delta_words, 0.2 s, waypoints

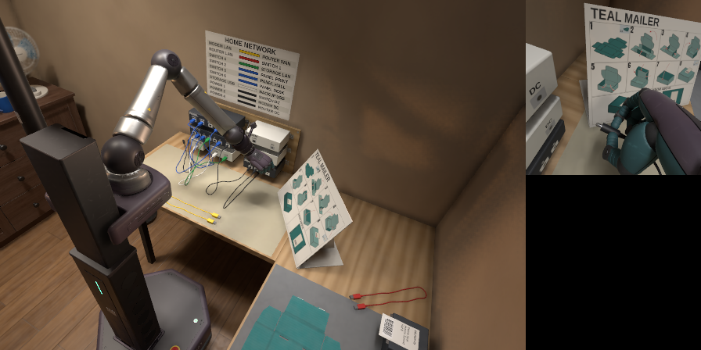R 85 838 1036, 19 93 33, 87 0 -49, 0, tips 18 35 106, 19 55 109, 6 45 63, -10 43 56, -22 42 51. Base. Camera 997, 6 64 76, 100 -9 0

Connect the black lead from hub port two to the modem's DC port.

R right 8 up 50 away 48 ccw 1 open 1t502518490i504483489m500500500r500500500l501499501 B501500501
